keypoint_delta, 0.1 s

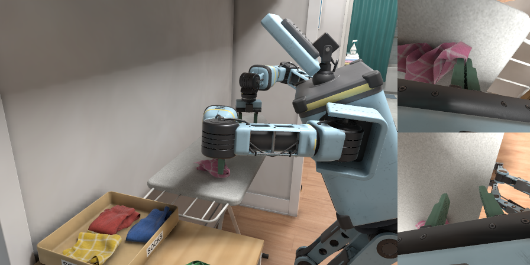R 220 454 1404, 0 100 0, 100 0 -4, 55. L 81 535 1109, -3 100 5, -30 4 -95, 2. Base. Camera 1466, 0 33 95, 100 1 0

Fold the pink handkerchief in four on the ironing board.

R500500500 L504505493502500503499501494 B500500500
